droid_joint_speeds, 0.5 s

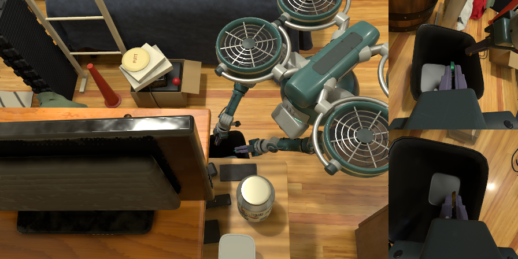R joints 9 31 -37 64 23 -46 49, 307 -295 335, 26 -9 -96, -42 -91 -2, 5. L joints 15 -14 -64 39 -15 -10 62, 275 -173 392, 43 -62 -66, -45 -78 43, 5. Torso joints 276. Camera 724 342 2114, -19 -39 -90, -75 65 -12

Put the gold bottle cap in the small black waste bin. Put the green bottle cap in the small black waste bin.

[0.00, 0.00, 0.00, -0.02, 0.00, 0.01, 0.00, 1.00, 0.00, -0.01, 0.01, -0.01, 0.01, 0.01, -0.02, 1.00, -0.012]
